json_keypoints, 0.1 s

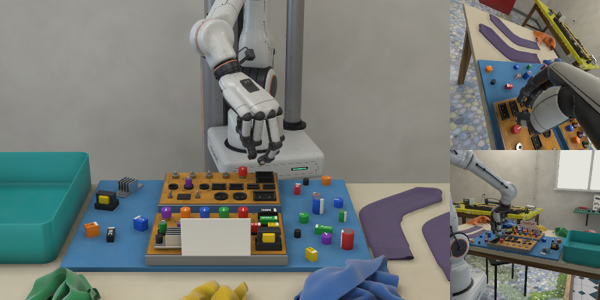R 455 -78 101, 2 -1 -100, 84 54 2, 19, tips 20 46 176, 34 86 178, 9 87 177, -14 60 83, -31 58 75. Base. Camera 1850 -422 684, -91 17 -37, 19 98 -1
{"arm": {"points": [452.2, -77.5, 220.5, 438.7, -88.9, 100.2, 471.2, -67.8, 100.8], "thumb": [20.3, 46.3, 176.5], "index": [34.1, 86.0, 177.7], "middle": [8.9, 86.7, 177.0], "ring": [-14.5, 59.7, 82.5], "little": [-31.3, 57.7, 74.8]}, "base": [0.0, 0.0, 0.000]}

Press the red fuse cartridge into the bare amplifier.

{"arm": {"points": [472.2, -44.6, 219.3, 460.3, -58.8, 99.0, 487.9, -29.2, 99.6], "thumb": [20.9, 45.7, 176.5], "index": [34.1, 86.1, 177.7], "middle": [9.0, 86.4, 177.1], "ring": [-14.5, 58.3, 89.8], "little": [-29.9, 55.3, 79.9]}, "base": [-0.1, 0.2, 0.000]}
